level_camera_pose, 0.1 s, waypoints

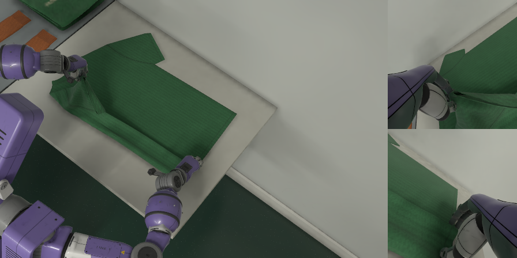R 162 1681 788, 15 97 21, 58 -26 77, 47, tips 15 15 124, 21 77 125, 4 77 125, -13 78 122. L -259 1533 1069, -2 100 -3, -55 -3 -84, 0, tips 14 -49 120, 22 -58 126, 5 -52 123, -12 -52 122. Base. Camera 2507, 10 86 50, 99 -11 0
R541920447515597521558474577047t500500500i500500500m500500500r500500500 L435883517498600497445497416000t500500500i500500500m500500500r500500500 B500500500

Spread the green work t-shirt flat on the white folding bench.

R541920447515597520558475577048t500499500r500499500 L440887524500600500445500417000t504482490i498518492m500504498
